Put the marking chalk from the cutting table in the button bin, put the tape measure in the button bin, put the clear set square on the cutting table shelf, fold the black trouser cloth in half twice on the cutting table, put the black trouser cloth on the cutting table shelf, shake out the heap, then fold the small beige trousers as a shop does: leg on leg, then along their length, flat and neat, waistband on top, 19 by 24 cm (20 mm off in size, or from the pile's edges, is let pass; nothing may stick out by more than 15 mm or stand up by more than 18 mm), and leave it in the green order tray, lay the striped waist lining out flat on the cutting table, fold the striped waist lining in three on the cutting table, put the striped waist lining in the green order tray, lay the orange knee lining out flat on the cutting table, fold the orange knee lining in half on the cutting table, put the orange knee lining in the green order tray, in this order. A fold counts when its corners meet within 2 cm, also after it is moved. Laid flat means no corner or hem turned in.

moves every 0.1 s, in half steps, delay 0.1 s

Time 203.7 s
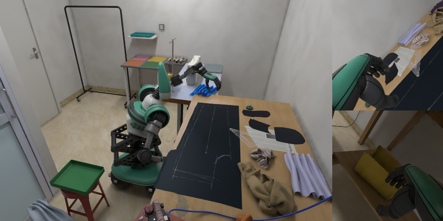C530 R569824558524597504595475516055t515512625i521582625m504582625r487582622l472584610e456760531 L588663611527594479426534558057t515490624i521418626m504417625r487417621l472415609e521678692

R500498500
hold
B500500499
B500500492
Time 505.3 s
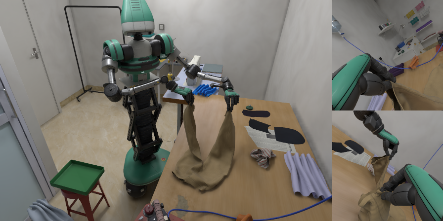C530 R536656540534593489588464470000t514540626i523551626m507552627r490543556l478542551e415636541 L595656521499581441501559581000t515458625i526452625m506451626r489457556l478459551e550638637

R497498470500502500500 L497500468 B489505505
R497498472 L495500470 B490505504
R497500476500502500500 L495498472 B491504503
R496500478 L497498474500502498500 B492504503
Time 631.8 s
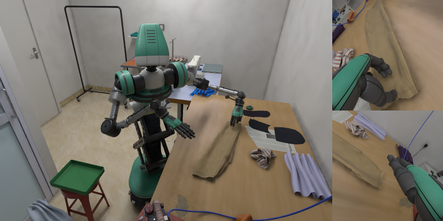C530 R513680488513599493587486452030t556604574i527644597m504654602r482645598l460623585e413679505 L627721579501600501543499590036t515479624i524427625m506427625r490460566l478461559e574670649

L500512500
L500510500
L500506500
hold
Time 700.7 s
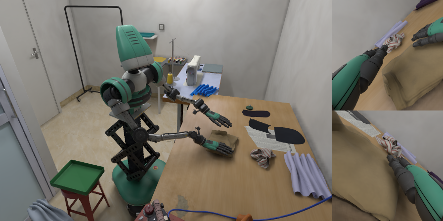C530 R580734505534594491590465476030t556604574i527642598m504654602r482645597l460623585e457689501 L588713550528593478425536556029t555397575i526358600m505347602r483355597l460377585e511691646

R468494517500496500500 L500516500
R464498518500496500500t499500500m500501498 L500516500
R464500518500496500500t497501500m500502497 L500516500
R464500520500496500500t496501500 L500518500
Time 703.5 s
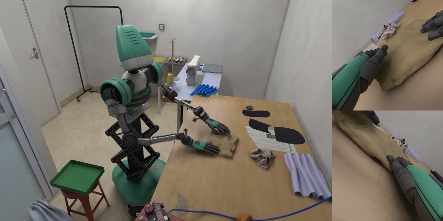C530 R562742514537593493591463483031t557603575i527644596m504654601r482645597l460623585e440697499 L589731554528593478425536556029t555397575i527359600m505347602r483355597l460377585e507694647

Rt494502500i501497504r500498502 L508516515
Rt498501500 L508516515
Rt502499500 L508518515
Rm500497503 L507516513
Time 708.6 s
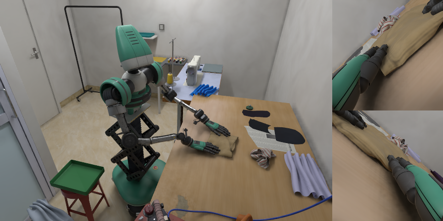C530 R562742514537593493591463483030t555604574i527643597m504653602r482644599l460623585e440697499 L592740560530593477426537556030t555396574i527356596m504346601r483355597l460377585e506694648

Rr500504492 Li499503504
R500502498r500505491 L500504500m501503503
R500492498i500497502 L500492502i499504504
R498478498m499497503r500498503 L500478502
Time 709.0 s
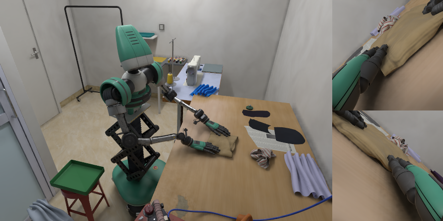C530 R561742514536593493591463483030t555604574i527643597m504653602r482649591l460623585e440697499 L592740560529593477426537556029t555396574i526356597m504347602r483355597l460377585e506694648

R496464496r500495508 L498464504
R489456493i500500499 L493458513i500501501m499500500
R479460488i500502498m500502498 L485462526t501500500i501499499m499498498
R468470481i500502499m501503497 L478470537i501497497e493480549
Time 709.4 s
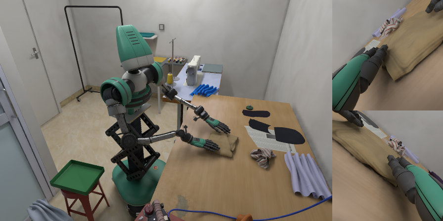C530 R560734513535593493592464482027t555604574i527641598m504650605r482645597l460623585e439696496 L591733562529593478425536556027t555396575i526360600m505349604r483355597l460377585e507693652

R466474479i500502499 L476472541
R470476481 L478476537
R476480484 L483482528t501500500
R483488490 L490488519
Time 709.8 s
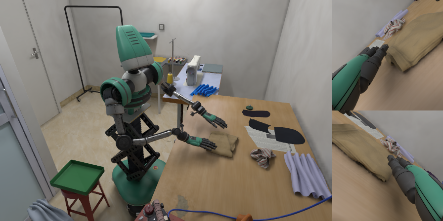C530 R553729509535593493592464482030t555604574i527643597m505653602r482645597l460623585e433695491 L587727570529593478425536556029t556396575i527357597m504347602r483355597l460377585e505689662

hold
hold
Lt498499500
hold
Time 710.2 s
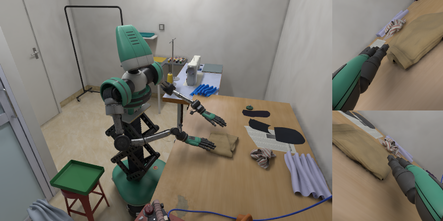C530 R551728508535594493592465482030t555604574i527643597m505653602r482645597l460623585e431695489 L586726571528593478425536556030t558397575i527357597m504347602r483355597l460377585e504687665

R500492498 L500494498
R499474490500500504500 L503482494502504502500t501500500
R498454482501500510500 L507464489504508504500
R499434474503500514500e522464461 L510450485507514507500
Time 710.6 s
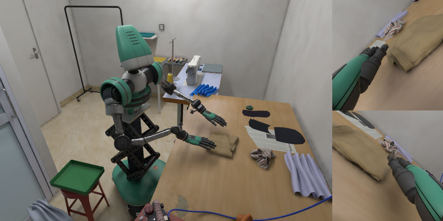C530 R551724507533594493592467482030t555604574i527643597m505653602r482645597l460623585e431694488 L586724570527594479426535558029t557396574i527357597m504347602r483355597l460377585e505686664

R499418468504500516500 L512440483509516509500t499500500
R498412466504498516500 L516436482509516509500t498499500
R497414468502498518500 L514436480509516509500
R497414468502500518500 L514436480509516509500t499500500
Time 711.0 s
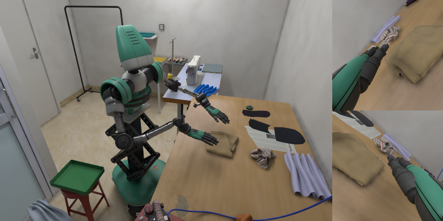C530 R551708500522597496596478482030t555604574i527643597m505653602r482645598l460623585e436686481 L589711567519597482431526568029t557397574i527357597m504347602r483355597l460377585e515679663

R499414468504500516500 L512436481507516509500
R499416468504500516500 L512436479507516509500
R499422470504500516500 L512442483507514507500t500499500
R499440476501500514500 L511454487507510505500
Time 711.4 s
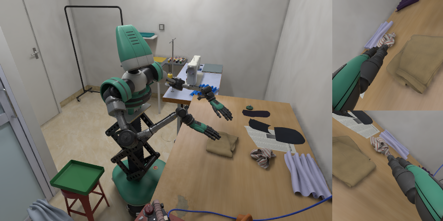C530 R550690494510599498598490481030t555604574i527643597m505653602r482645598l460623585e444677476 L591698563511599487439517577030t556397574i527357597m504347602r483355597l460377585e524673657

R499460486501500508500 L505472491504508504500
R499482494 L502486496
hold
hold
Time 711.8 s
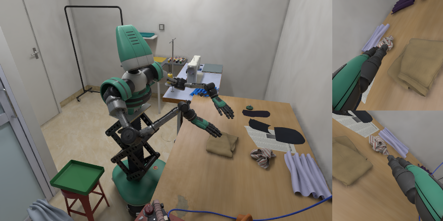C530 R549683491505600499598495481030t555604574i527643597m505653602r482645598l460623585e449672475 L592693561508599489442514580029t556396574i527357597m504347602r483355597l460377585e528671653

hold
Lt502502501i500501501
Lt517517510i498508509m500505505r500502502
L500500500t522545528i496521519m500518515r501510510l502502503
Lt504573542i495529522m500530518r503522518l504506508
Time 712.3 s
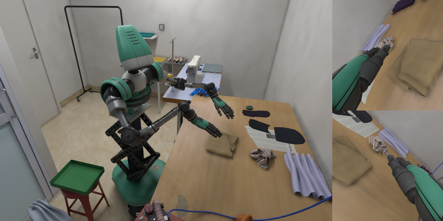C530 R549683491505600499598495481030t555604574i527643597m505653602r482645598l460623585e449672475 L592693561508599489442514580033t565404580i526361602m504350605r483356599l460377585e528671653

Lt463590541i496529518m500532515r504529519l508513513
Lt442577524i498519510m500525510r504527514l509514513
Lt454546507m500518505r502518507l507509508
Lt473522497l503505503
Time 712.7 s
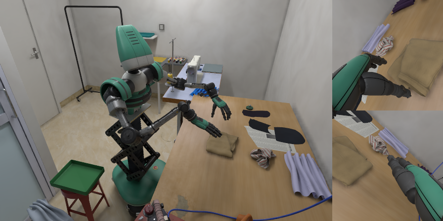C530 R549683491505600499598495481030t555604574i527643597m505653602r482645598l460623585e449672475 L592693561508599489442514580095t533499626i521392623m504386624r487388620l469390599e528671653

Ll502504503
L501502494500502500500t495495500i500505501m500506500r500506500l501506504
L502506482502508502500t498492501
R500498500 L500514466502518502500i500505501m500504500r500506500
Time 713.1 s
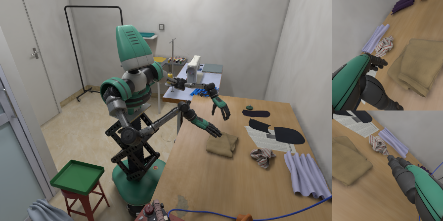C530 R549683491505600499598495481030t555604574i527643597m505653602r482645598l460623585e449672475 L592693560508599489443514581096t516508624i521397625m504396626r487396621l471397603e528671653

L501520452504526502500i500505500m500505500r500505500l501503502
L504524441506530501500l501503502
L503524437506532501500t500499500i500501500m499500500
L501526438506532501500t500501500i499500500m500502500
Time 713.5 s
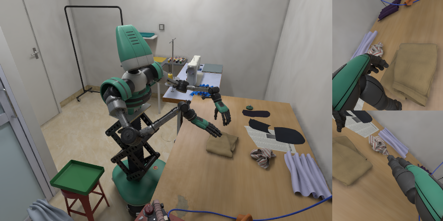C530 R549683491505600499598495481030t555604574i527643597m505653602r482645598l460623585e449672475 L592698550504600492459510591086t515503624i521403625m504401625r487402621l472402606e531672643

L501524438504532502500i499500500
L503524437504532502500t500501500i500501500
L504526439506532501500m500501500
L502532443506530501500
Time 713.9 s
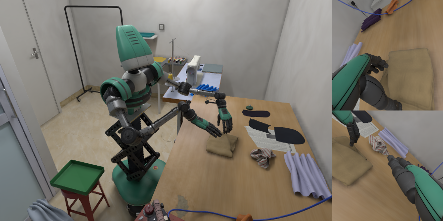C530 R549683491505600499598495481030t555604574i527643597m505653602r482645598l460623585e449672475 L593703536501600495482505598086t515504624i521403625m504403625r487402621l472402606e534669626

L503544455506524501500
L503554468506516499500
L504560477504512498500
L503556486502508498500
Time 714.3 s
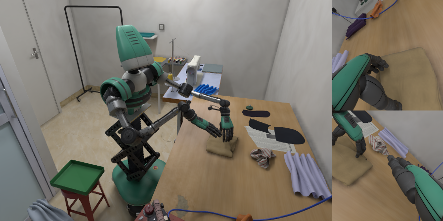C530 R549683491505600499598495481030t555604574i527643597m505653602r482645598l460623585e449672475 L593712528499600499498501600086t515504624i521403625m504403625r487402621l472402606e535665609

L501546492502504500500
L500530498
L500512500
hold
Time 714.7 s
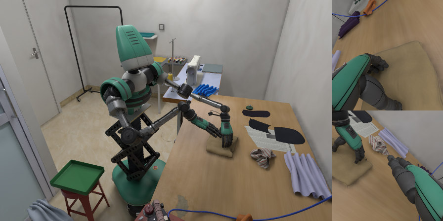C530 R549683491505600499598495481030t555604574i527643597m505653602r482645598l460623585e449672475 L593722526499600500502500600086t515504624i521403625m504403625r487402621l472402606e533663601

hold
L500502502
L500506500
hold
hold
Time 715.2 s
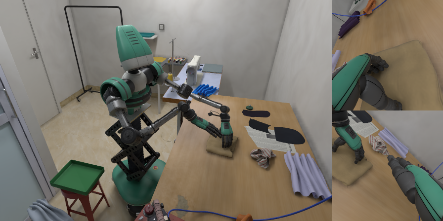C530 R549683491505600499598495481030t555604574i527643597m505653602r482645598l460623585e449672475 L593722526500600500502500600086t515504624i521403625m504403625r487402621l472402606e532663601

L500500502t499499500
hold
hold
hold
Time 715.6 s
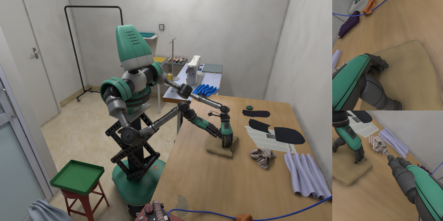C530 R549683491505600499598495481030t555604574i527643597m505653602r482645598l460623585e449672475 L594723526500600500502500600085t515503624i521403625m504403625r487402621l472402606e532663601

L500504500
L500506500
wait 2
L500504500m499500500
L500508500
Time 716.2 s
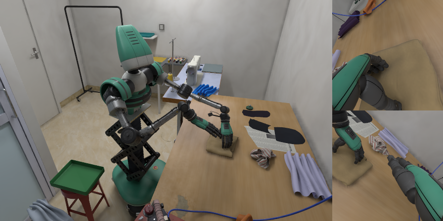C530 R549683491505600499598495481030t555604574i527643597m505653602r482645598l460623585e449672475 L594723526500600500501500600085t515503624i521403625m504403625r487402621l472402606e532663601

R500500500
hold
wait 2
Lt500500501
hold
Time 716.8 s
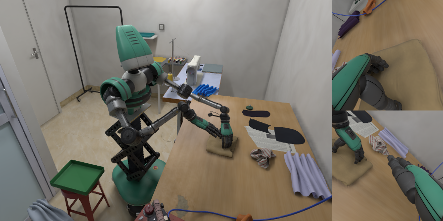C530 R549683491505600499598495481030t555604574i527643597m505653602r482645598l460623585e449672475 L594723526500600500501500600085t515503624i521403625m504403625r487403621l472402606e532663600

hold
L500506504500496500500
L499506506500492500500t500498500i500502500m500501500r500505500l500502501
L499506510500488500500t500493501i500505501m500503500r500506500l500505502
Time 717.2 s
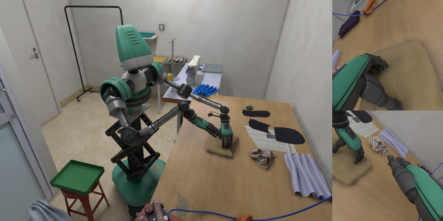C530 R549683491505600499598495481030t555604574i527643597m505653602r482645598l460623585e449672475 L594723526500600500501500600085t515503625i521403625m504403625r487403621l472402606e532664601

L497506512500484500500t501489501i500507501m500504500
L497506514500482500500r500503500
L496506515502482500500t502495500l500502501
L496506515502482502500t502500500i500501500r500503500
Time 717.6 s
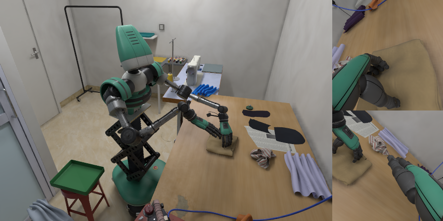C530 R549683491505600499598495481030t555604574i527643597m505653602r482645598l460623585e449672475 L593723528500600499490501600074t514495626i521408626m504405625r487408621l472407608e532669608

L496508515500480502500t502503499l500502501
L495506513500480500500t501504499l500502501
L496506515500482500500t501504499i500500499
L497506514500482500500m500503501r500502500l500502500
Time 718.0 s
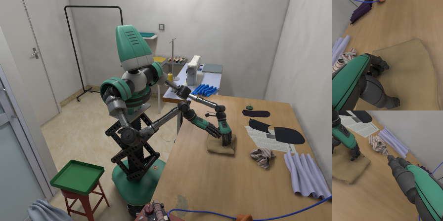C530 R549683491505600499598495481030t555604574i527643597m505653602r482645598l460623585e449672475 L592723530500600500477500597074t514496625i521408626m504405625r488410621l472409609e531673615

L496506515500482502500i500501500m500503500r500503500e499506526
L495506513500482502500m500503500l500502500e499504526
L495506513500482500500
L496506515502482500500r500502500
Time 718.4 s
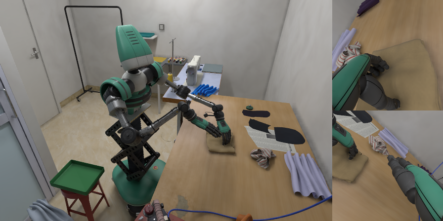C530 R549683491505600499598495481030t555604574i527643597m505653602r482645598l460623585e449672475 L592723533500600499465501594075t513498625i521409626m504407625r488412621l472411609e531674620

L496506515502482502500
L497506512500486502500
L499506508500490500500t501502500
L499506506502494500500
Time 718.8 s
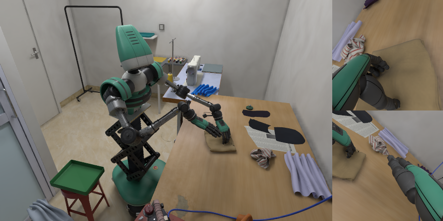C530 R549683491505600499598495481030t555604574i527643597m505653602r482645598l460623585e449672475 L591724535500600499454501589075t514498625i521409626m504407625r488413621l472412609e530676624

hold
hold
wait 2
R500500504 L498504504500496502500
R501500506500498502500 L499504506500492502500
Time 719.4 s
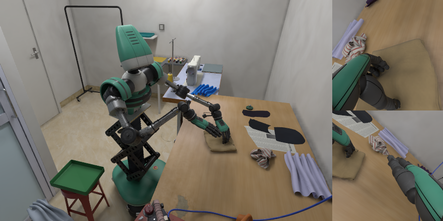C530 R549683491505600499598495481030t555604574i527643597m505653602r482645598l460623585e449672475 L591724535500600500452501588076t514499625i521409626m504407625r488413621l472412609e530676624

R501498508500496502500 L497504508500486500500
R501498510500494500500 L497504510502482500500
R499498512500494500500 L497504512502480500500
R499498512500494500500 L495504513500482500500
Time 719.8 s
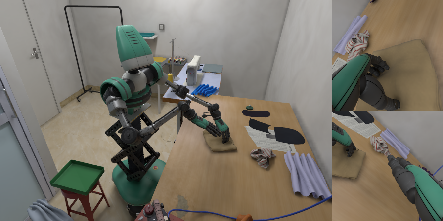C530 R549683492505600499599495484030t555604574i527643597m505653602r482645598l460623585e449672475 L591723536500600499445501583076t514499625i521409626m504407625r488413621l472412609e530677626

R499498512500494500500 L495504513500482500500
R499500512500496502500 L497504514500480502500
R501500512500496502500 L497504514500480502500
R501498512500494500500 L497504514502480500500
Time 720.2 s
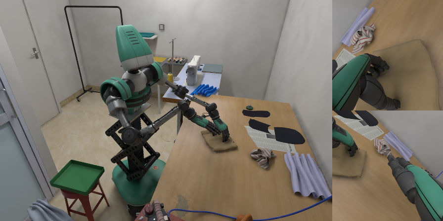C530 R549683495504600500599496488030t555604574i527643597m505653602r482645598l460623585e450672475 L590723539500600499434501575076t514499625i521409626m504407625r488414621l472412609e528678629

R499498512500494500500 L495504513502480500500
R499498512500494502500 L495504513500480500500
R499498512500494502500 L496504515500482500500
R501498512500494500500 L496504515500482502500
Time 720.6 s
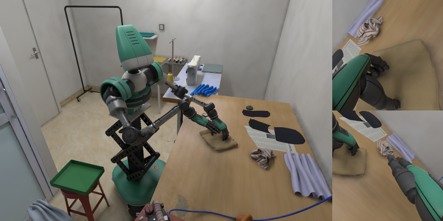C530 R549682497504600500600496491030t555604574i527643597m505653602r482645598l460623585e451672476 L590723541500600499425501566076t514499625i521409626m504407625r488414621l472412609e527680630

R501498512500496500500 L495504513502480502500
R499500512500496500500 L495504513502480500500
R499500512500494500500 L495502513500482500500
R499498512500494502500 L497504512500482502500
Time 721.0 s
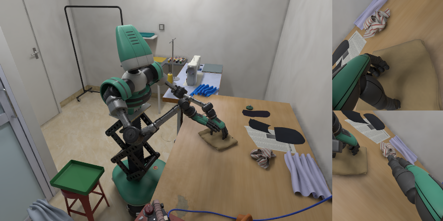C530 R549682500503600500600497495030t555604574i527643597m505653602r482645598l460623585e451672476 L589723543500600500417500555076t514499625i521409626m504407625r488414621l472412609e526681631

R501496512500494502500 L497504514502480502500
R501498512500494500500 L495504513500480500500
R499498512500494500500 L495504513500480500500e498502504
R499498512 L495504513502480500500
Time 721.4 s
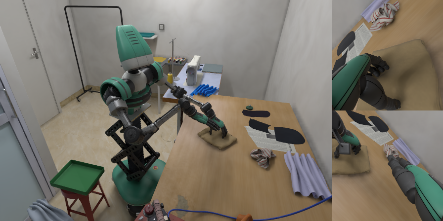C530 R549682502503600500600497500030t555604574i527643597m505653602r482645598l460623585e452672477 L589723546500600499409501542076t514499625i521409626m504408625r488414621l472412609e525683632

R501498512500496500500 L495502513502482500500
R501498512500494500500 L495504513500482502500
R499498512500494502500 L495504513500480502500
R499498512500494502500 L495504513500480502500
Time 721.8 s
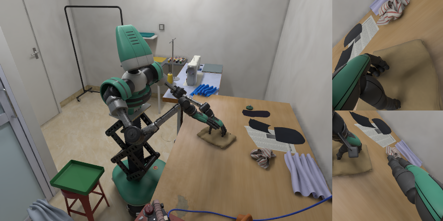C530 R549682505502600500600498503030t555604574i527643597m505653602r482645598l460623585e453672477 L588723548501600500405501531075t514499625i521409626m504408625r488414621l472412609e524683632

R501498512500494500500 L495504513500480500500
R501498512500494500500 L495504513500482500500
R499500512 L495504513502482500500
R499500512500496502500 L495504513502480502500
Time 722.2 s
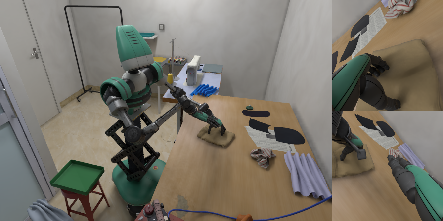C530 R549681507502600500600498508030t555604574i527643597m505653602r482645598l460623585e454672478 L587723551500600499401501516075t514499625i521409626m504408625r488414621l472412609e523684632

R499498512500494502500 L495504513500480502500
R501498512500494500500 L497504514500480500500
R501498512500494500500 L496504515500482500500
R499498512500494500500 L495504513502482502500
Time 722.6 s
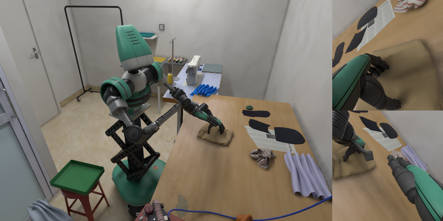C530 R549681510501600500599499512030t555604574i527643597m505653602r482645598l460623585e455672479 L587723553500600499400500503075t514499625i521409626m505408625r488414621l472412609e523685631

R499498512500494500500 L495504513502480502500
R499500512500494502500 L495502513500480500500
R501498510500496502500 L495504513500480500500
R501498510500496500500 L497504512500482502500
